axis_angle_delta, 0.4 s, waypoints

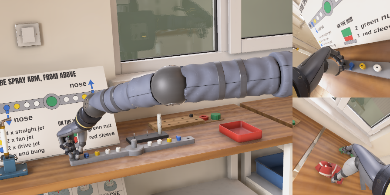R 557 -158 1052, 0 0 -100, 100 0 0, 96, tips 15 -12 123, 21 106 124, 4 106 125, -13 107 122, -28 104 102. L 445 795 832, 8 7 -99, -71 -69 -11, 5, tips 14 -37 124, 24 -58 125, 6 -56 125, -10 -43 56, -22 -42 51. Base. Camera -806 761 1314, 96 -16 -24, -18 -98 -6

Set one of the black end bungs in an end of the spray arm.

right position: 0.2 0.3 0.0; rotation: -0.88 0.48 0.01 0.2
left position: 0.0 0.0 0.2; rotation: -0.29 0.96 -0.04 0.6; gripper: 0.0; thumb: 0.2 -1.4 -0.5; index: -0.2 0.7 -0.2; middle: -0.1 0.6 -0.2; ring: 0.0 0.0 0.0; little: 0.0 0.0 0.0
base: 0.0 0.0 0.0
